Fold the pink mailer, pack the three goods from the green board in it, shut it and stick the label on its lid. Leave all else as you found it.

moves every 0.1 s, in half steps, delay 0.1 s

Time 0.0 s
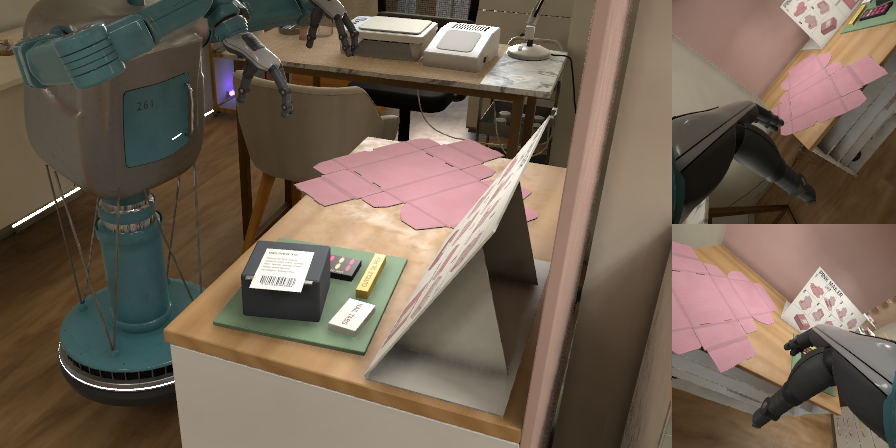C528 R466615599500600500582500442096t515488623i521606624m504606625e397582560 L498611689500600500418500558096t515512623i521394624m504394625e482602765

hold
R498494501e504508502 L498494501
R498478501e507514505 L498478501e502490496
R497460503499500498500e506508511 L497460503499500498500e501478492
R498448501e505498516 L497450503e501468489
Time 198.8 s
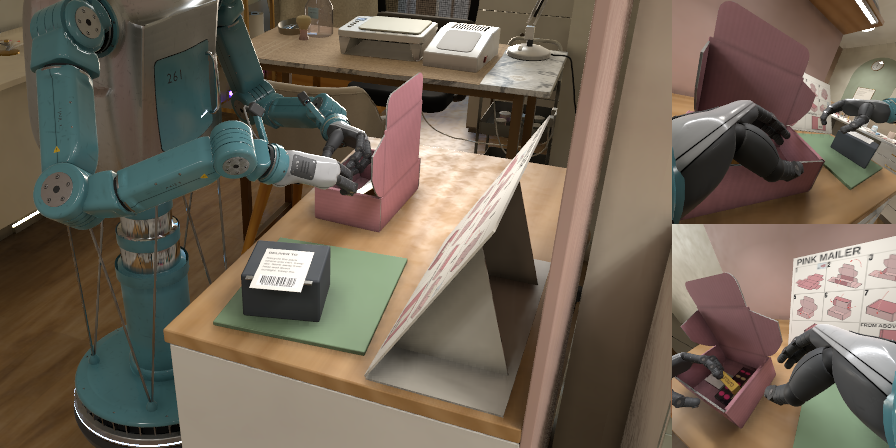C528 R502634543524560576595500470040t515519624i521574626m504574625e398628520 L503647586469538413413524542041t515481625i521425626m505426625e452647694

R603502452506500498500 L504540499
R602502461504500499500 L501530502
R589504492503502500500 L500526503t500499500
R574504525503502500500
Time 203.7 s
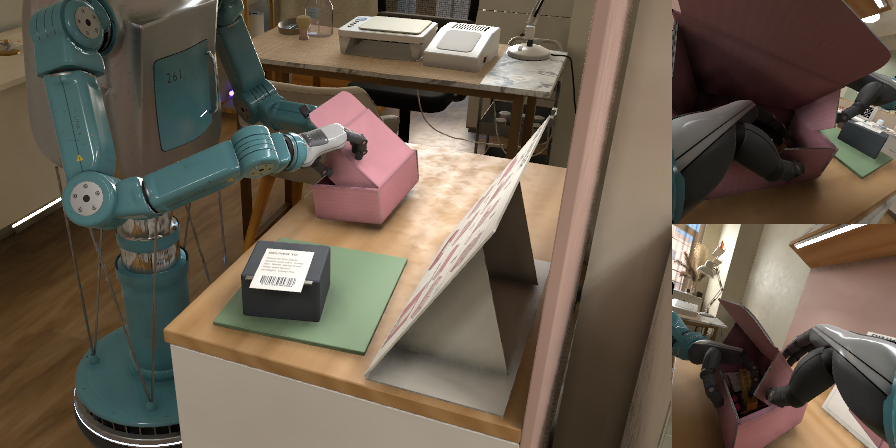C528 R503634570534572560582446518055t513513624i521584626m504582625e399637532 L504652586470541414412523542041t516481624i521425626m504425626e453646694

R488510502520526499500t501483500i501522497m501524498
R490510503520528499500i501517497m501519498 Lm500501500
R490510503520528499500m501512498 Lt499492499
R487510503516524495500i500501500m500503500
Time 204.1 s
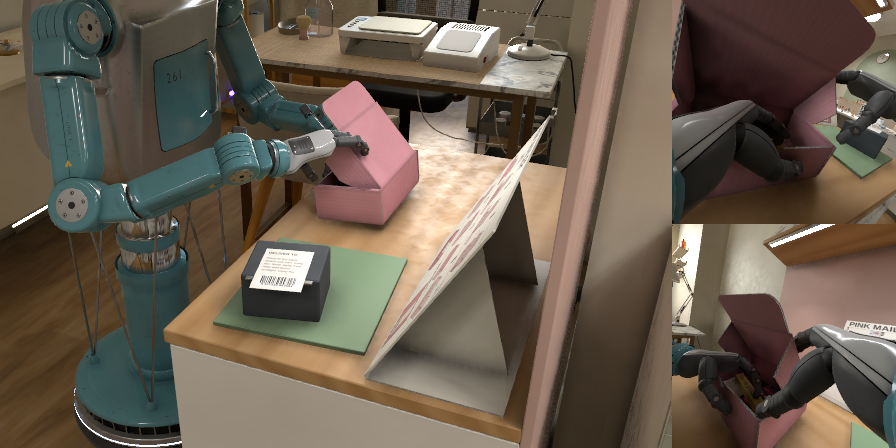C528 R500635571547563562583445493096t515494624i522610622m505609623e390643540 L504652586469542414412522542040t516480624i521425626m504425626e453646694

R487512506510518487500i500497501m500493502
R486512509506514482500i499494502m499490502 Lm500501499
R486512511505512481500i499493503m499491502 Lt499493499
R494514512500506482500i500494502m500491501
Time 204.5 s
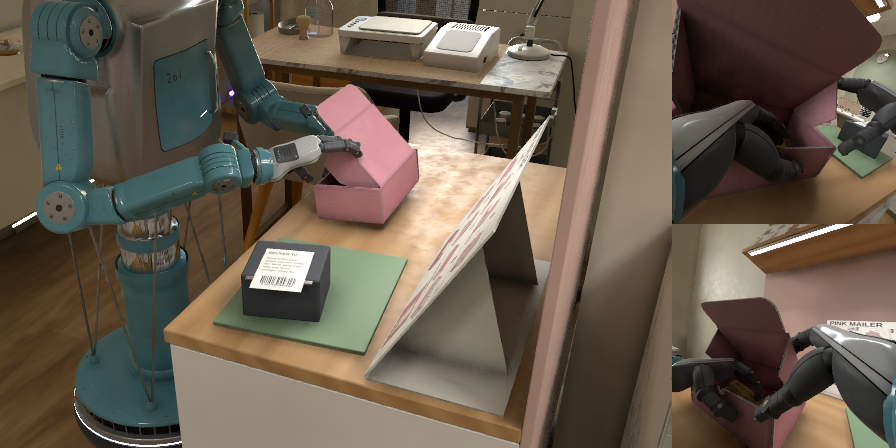C528 R498636573561553559575438479096t515493624i521608623m504607624e381646547 L504652586470542414412523542040t516480624i521425626m504425625e453646694

R506514508495498484500i500494502m500491501 Lt498493499
R517516505490492488500i500495502m501492501 L497508500
R521518504488490489500m501493501 L491492502491500502500
R518514500491492492500i500497501e522484467 L478470508
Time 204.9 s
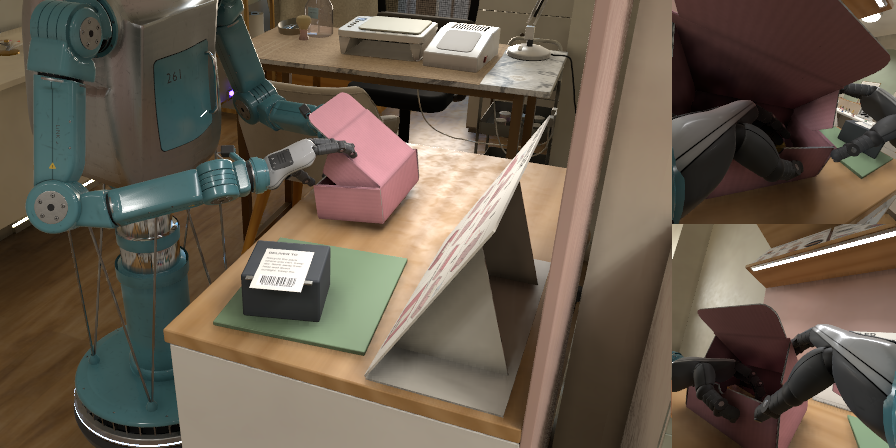C528 R499639574566548558567428482094t515493624i521603625m504601625e382643539 L504652586470543415413523542039t516480624i521425626m504426625e452647694

Rm500496500e512490483 L463446518490500503500
L449442523506506498500t501502500
Rm500498500 L439454526529516492500t501506501
Rt498501500m500499500 L437466528550526485500t501506501
